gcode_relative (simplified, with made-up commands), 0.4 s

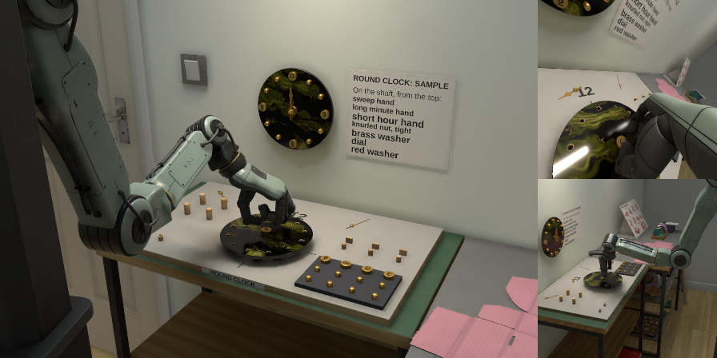R 588 -176 913, 1 0 -100, 22 -98 0, 10, tips 22 36 129, 23 77 130, 8 53 89, -14 49 79. Base. Camera -572 -467 1517, 90 22 -38, 23 -97 -2

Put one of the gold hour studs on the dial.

G91 G1 X-61.0 Y-49.3 Z9.2 A0.1 B0.3 C6.2 S11.3
M100 (thumb) 0.0 0.2 -0.5
M100 (index) 0.1 -1.6 0.6
